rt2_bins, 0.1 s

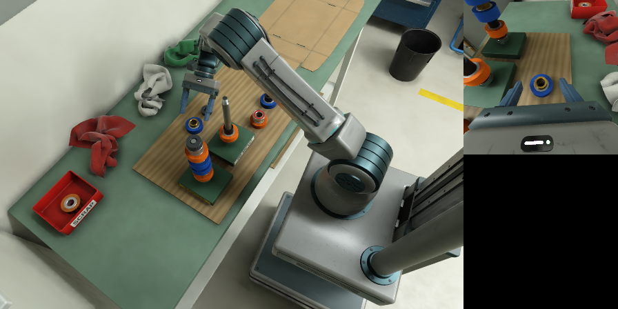R 564 -69 883, -6 77 -63, 100 7 0, 77. Base. Camera 142 404 1693, 26 -42 -87, -89 -44 -6

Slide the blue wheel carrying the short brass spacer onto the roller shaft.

0 128 132 120 128 128 128 77 128 128 128
